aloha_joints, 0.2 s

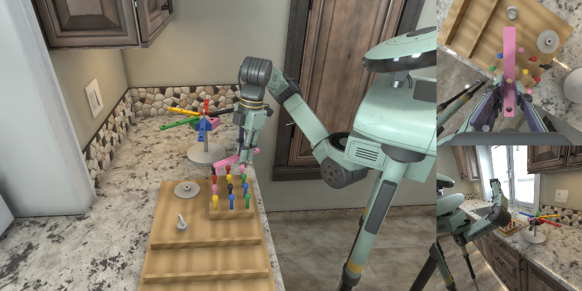R joints 29 117 -49 112 129 -105 32, 482 229 204, 5 14 -99, 93 -37 -1, 19. Torso joints 602. Base. Camera 146 832 654, 49 -70 -52, -82 -57 -2
[0.507, 2.034, -0.850, 1.953, 2.245, -1.830, 0.565, 0.16, 0.602, 0.000, 0.000, 0.000]

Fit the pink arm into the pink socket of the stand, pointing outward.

[0.617, 2.067, -0.835, 1.897, 2.250, -1.866, 0.660, 0.08, 0.602, 0.000, 0.000, 0.000]
